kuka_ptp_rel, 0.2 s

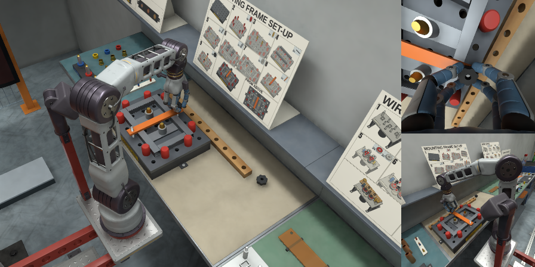R joints -22 -4 109 -1 74 0, 678 144 108, 1 -1 -100, 93 38 0, 13, tips 19 -14 145, 18 15 145, -18 14 146, -18 -15 146. Torso joints 178. Base. Camera 86 -825 1161, 40 55 -73, 81 -59 0

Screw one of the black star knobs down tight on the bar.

PTP_REL {A1 0.06, A2 0.07, A3 -0.06, A4 0.19, A5 -0.10, A6 22.32}
GRIP(0.0)
SET_thumb({thumb_x -0.5, thumb_y -3.8, thumb_z 1.6})
SET_index({index_x 0.0, index_y 5.7, index_z 2.9})
SET_middle({middle_x 0.0, middle_y 6.8, middle_z 3.9})
SET_ring({ring_x 0.0, ring_y -6.3, ring_z 3.7})
